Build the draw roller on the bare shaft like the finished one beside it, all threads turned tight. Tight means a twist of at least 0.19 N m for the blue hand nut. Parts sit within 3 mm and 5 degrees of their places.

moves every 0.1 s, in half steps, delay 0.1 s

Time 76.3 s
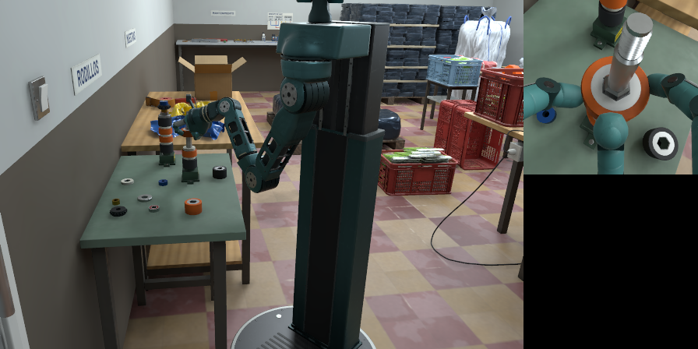C521 R434623643459565564591530528049t500466642i537522655m519489599e504636572

R500542500t500504500
R500530500t500505498
R499514498
hold
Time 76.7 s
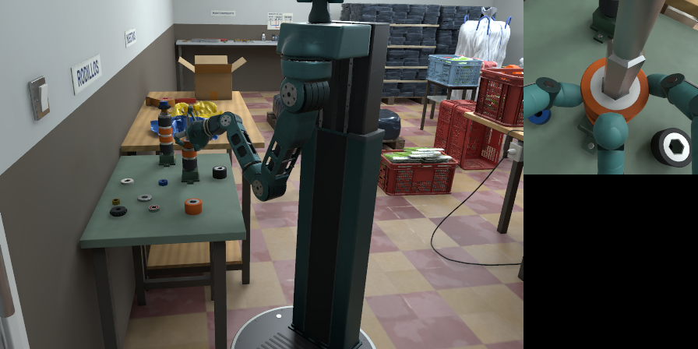C521 R434631643459564565591530528049t500466643i537522655m519489599e507638569

R500500500
hold
Rt500488503i503501500
Rt500485504i504502498
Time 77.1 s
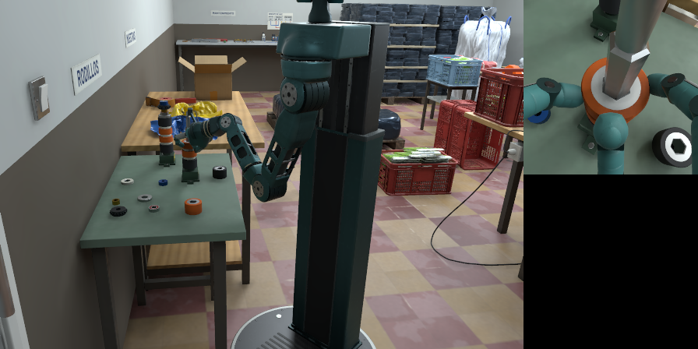C521 R434631643459564565591530528049t500466643i537522655m519489599e507638569

Rt500485504
Rt500492502i504502498
Rt500500501i501500498
Rt500503499i499500499
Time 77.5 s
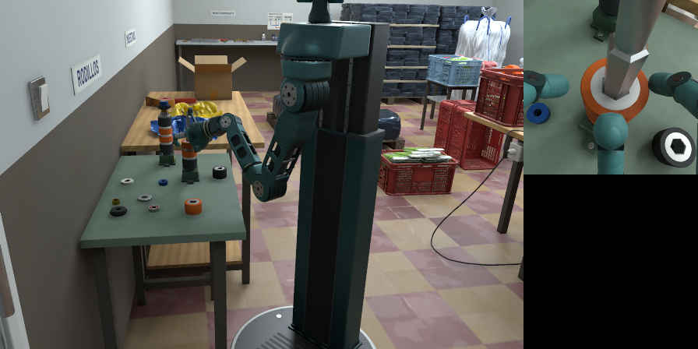C521 R434631643459564565591531528062t500451647i541524653m519489599e507638569

hold
Rt500502499
Rt500502499
hold
Rt500502499
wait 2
R512490488
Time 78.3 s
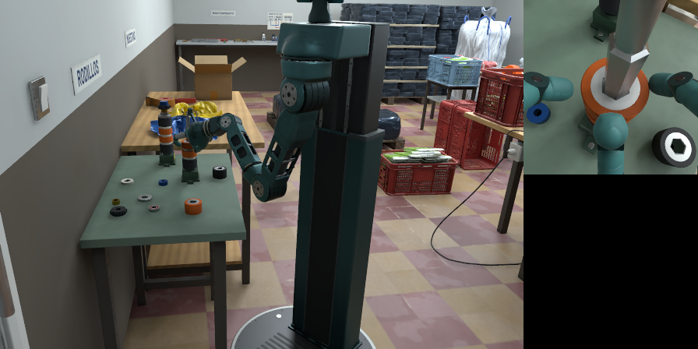C521 R434631643459564565591530528058t500456645i540523653m519489599e507638569

R527478476
R537468465502500499500
R534464457504500498500
R501474441515498494500
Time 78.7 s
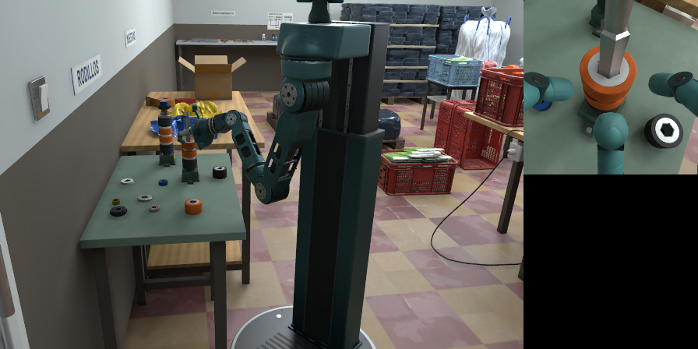C521 R441625636459563566591530529058t500456645i540523653m519489599e510640566

R461488430524494490500
R428504437519488490500
R409516456509486492500
R402528479497490493500
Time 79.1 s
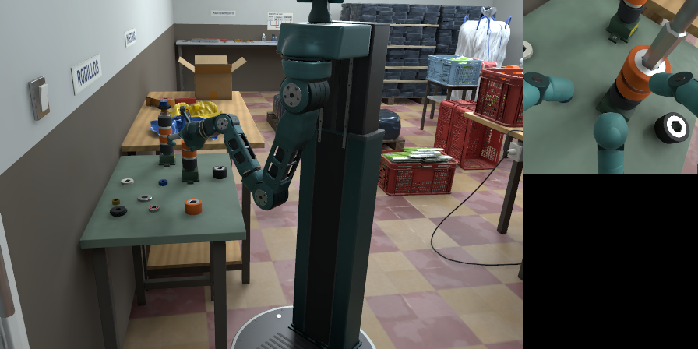C521 R427625624458557570590519538058t500456645i540523653m519489599e506640560

R401538497489492494500
R401544508486496497500
R403548513482500499500
R407552516478502499500
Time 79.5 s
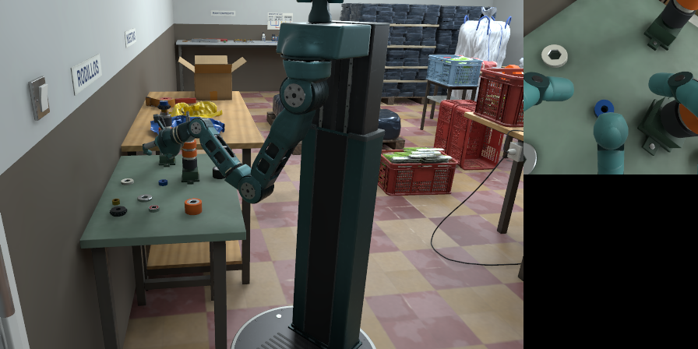C521 R406635624459565563590520539058t500456645i540523653m519489599e493635564

R409552515476502499500
R413550515480502498500
R419544513486500497500
R437532510492500497500
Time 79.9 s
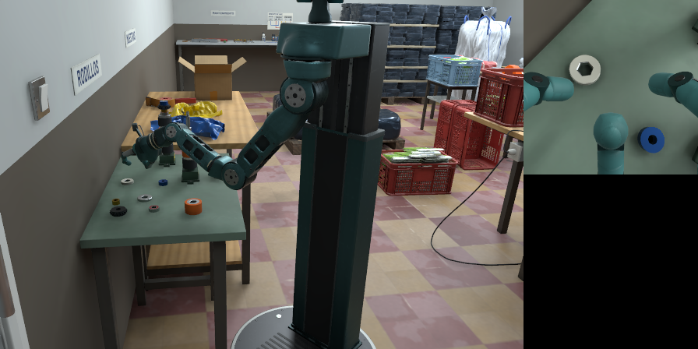C521 R385647627462575554591522534058t500456645i540523653m519489599e480625570

R456522508494500496500
R478512505
R494504502500500500500
hold
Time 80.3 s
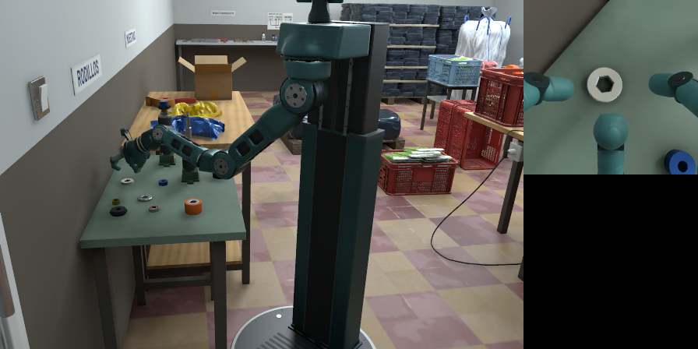C521 R381649627463577553592521534058t500456645i540523653m519489599e475620571

hold
R495512504
R491528510
R487540514
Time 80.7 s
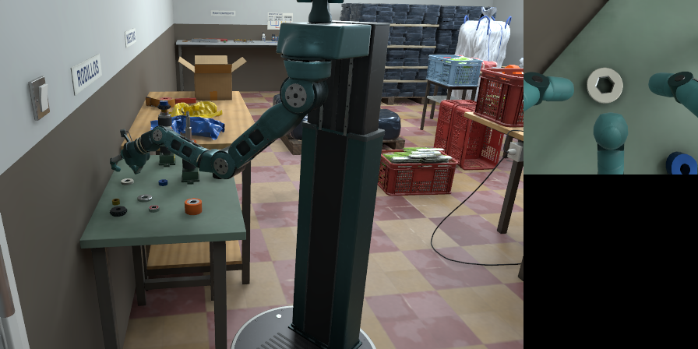C521 R380652628463577553592521534058t500456645i540523653m519489599e475619572

R485548515
R489546511
R493540505
R496532502
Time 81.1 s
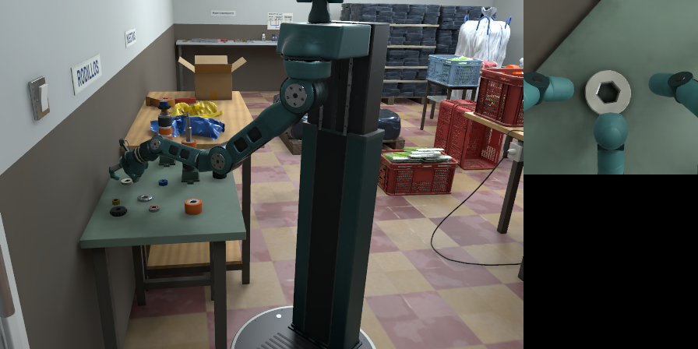C521 R378662631463577553592521533058t500456645i540523653m519489599e472616574

R498524501
R500514500
hold
hold
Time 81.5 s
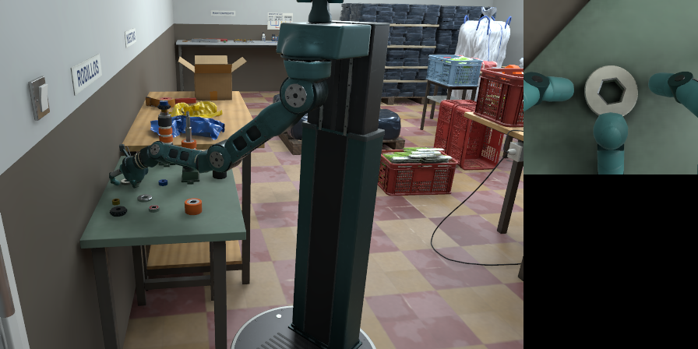C521 R377665631463577553592521534058t500456645i540523653m519489599e472616574

Rt500496501i493496500
Rt500502499i496498502
Rt500513499i496498502
Ri496498501
Rt500510499i494497500
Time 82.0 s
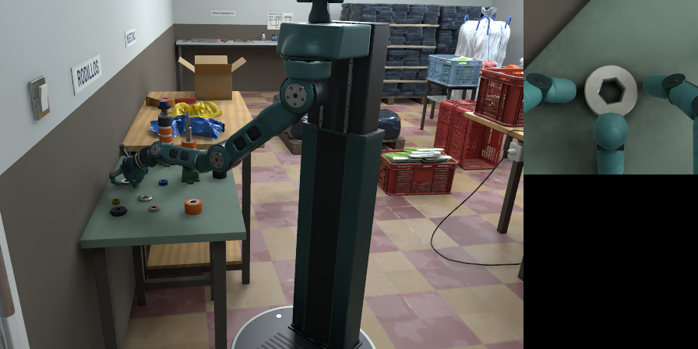C521 R377665631463576553592521534049t500464644i536521654m519489599e472616574

Ri494496500
Ri494497500
Ri494497500
Ri494496500
Ri494496499
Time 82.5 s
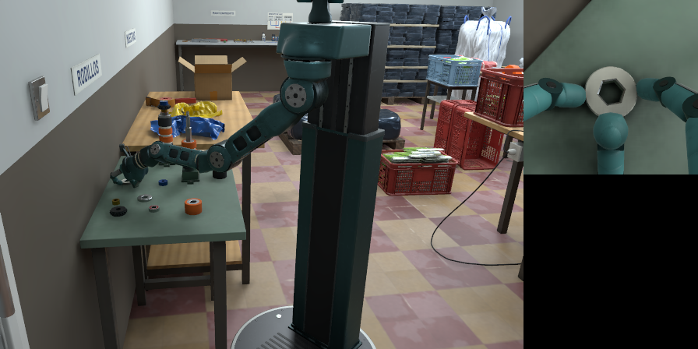C521 R377664631463576553592521534042t500467644i529517655m519489599e472616574

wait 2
R500488500
R502466499
R507440501i496497499
R519424505500498500500i496497499
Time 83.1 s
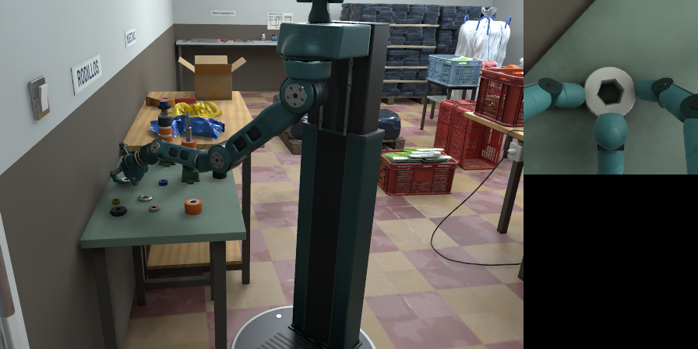C521 R378660631463577552592521534042t500466644i529517655m519489599e473617574

R541414511502494499500i496497499
R558414514501490497500
R562410517499488498500
R561408520499488498500
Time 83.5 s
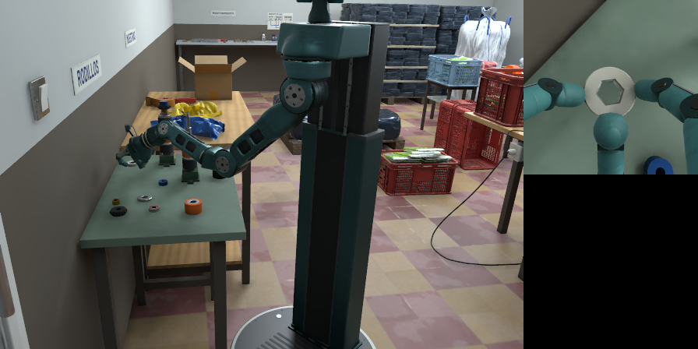C521 R387642633461577551590520539042t500466644i529517655m519489599e479621576

R561406520499490498500
R562406517497492499500
R563406514500494500500
R562408513502494499500
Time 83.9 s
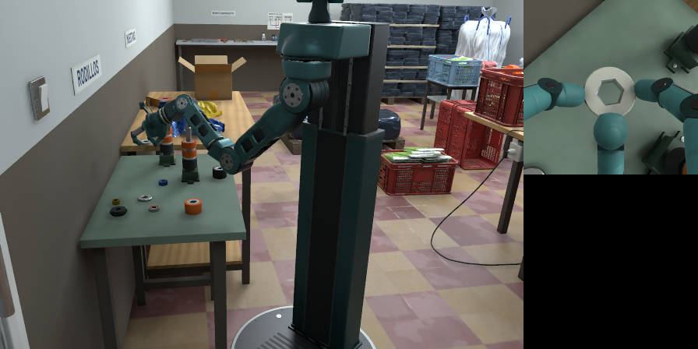C521 R400621637457577547587520545042t500466644i529517655m519489599e481619583

R561406511502494499500
R560406513504496500500
R563408514506496499500
R568416517504496500500
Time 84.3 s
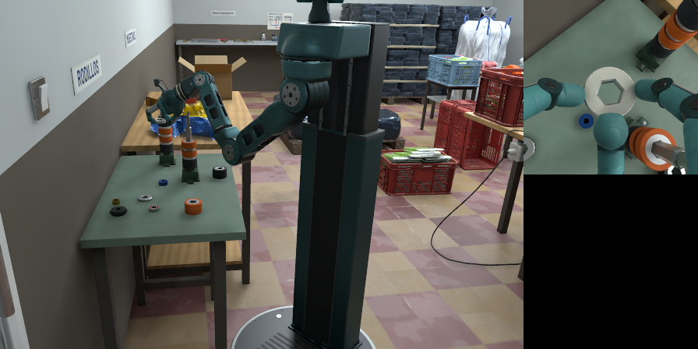C521 R414602639455575548585519549042t500466644i529517655m519489599e482612592

R578442519
R583472521496502500500
R568496517492504501500
R548508510492504501500
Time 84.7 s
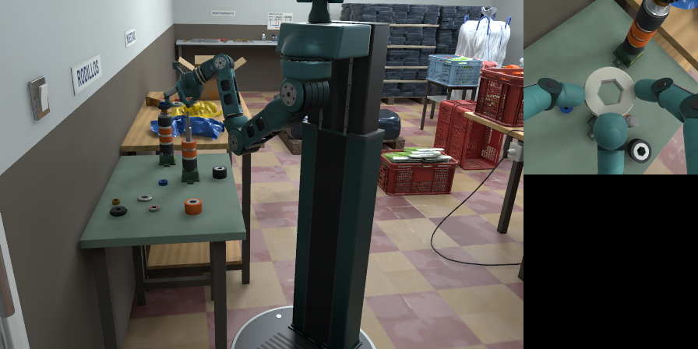C521 R432591644455576547585521549042t500466644i529517655m519489599e490610600

R523508503
R504502500497502499500
hold
R500500500
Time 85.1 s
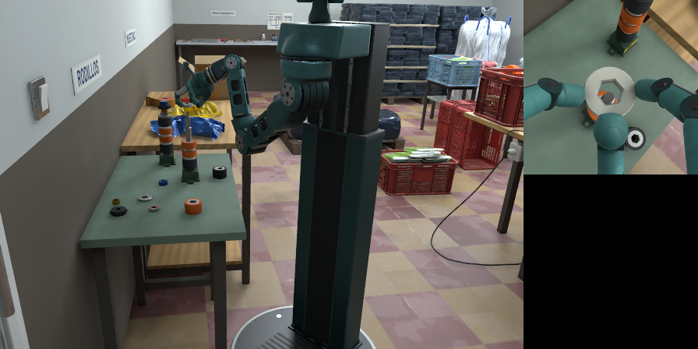C521 R435593644455577546586522547042t500466644i529517655m519489599e491611600

R501502502
R503510503502496499500
R506520504502494499500
R505530502500494500500
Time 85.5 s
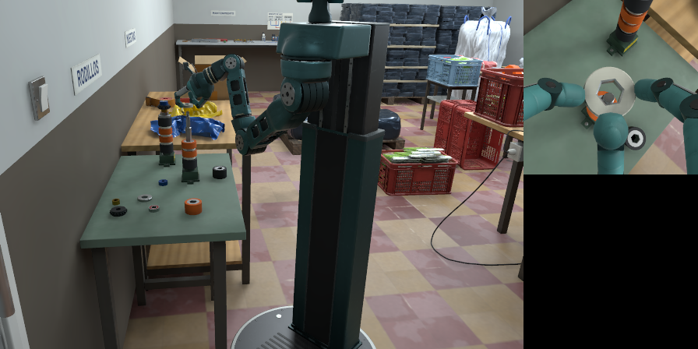C521 R435594645455577546585521549042t500466644i529517655m519489599e493612600

R503536501500496500500
R500548500502496499500
R500558500
R500556500500498500500
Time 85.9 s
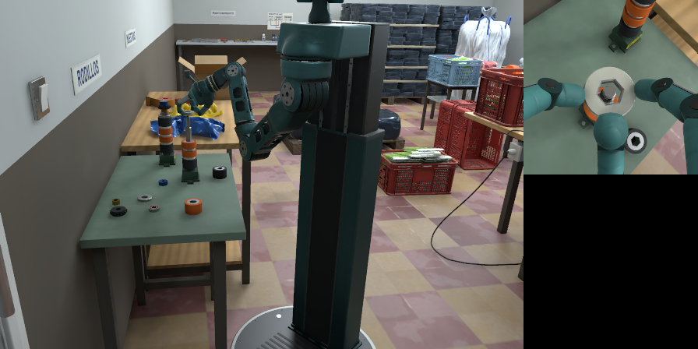C521 R435603645454577545583520552042t500466644i529517655m519489599e496618596

R503546501500498500500
R503534501500498500500
R500526500501498502500
R499530498502500506500
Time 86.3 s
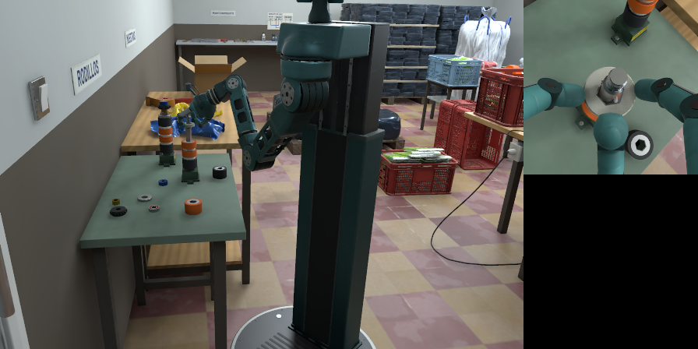C521 R436613645453576544582521553042t500466644i529517655m519489599e499623592

R500538500507500510500
R500546500508500514500
R500548500509500516500
R500540500505502511500
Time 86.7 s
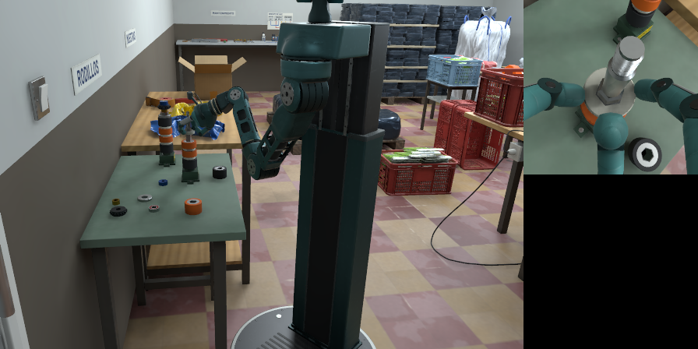C521 R435621645447570547581525554042t500466644i529516655m519489599e505631584

R502530499502502506500
R500516500
R500506500
hold
